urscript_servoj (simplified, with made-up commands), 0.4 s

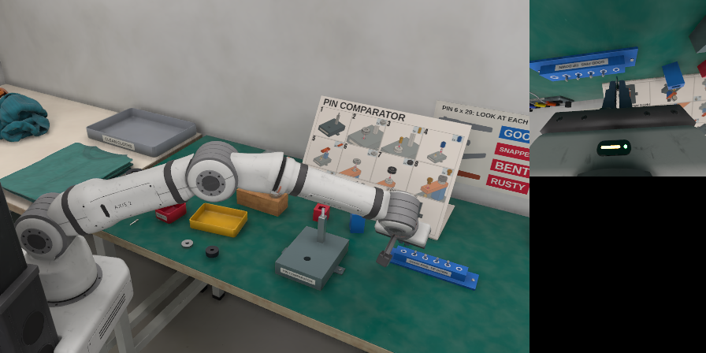R joints 85 62 45 44 62 -81, 272 -779 71, 64 -21 -74, 35 94 4, 5. Torso joints 391. Camera -673 -610 746, 86 16 -49, 18 -98 0
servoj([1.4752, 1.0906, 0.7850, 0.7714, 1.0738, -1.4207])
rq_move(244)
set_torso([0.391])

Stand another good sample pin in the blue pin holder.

servoj([1.4760, 1.0966, 0.7838, 0.7828, 1.0720, -1.4288])
rq_move(255)
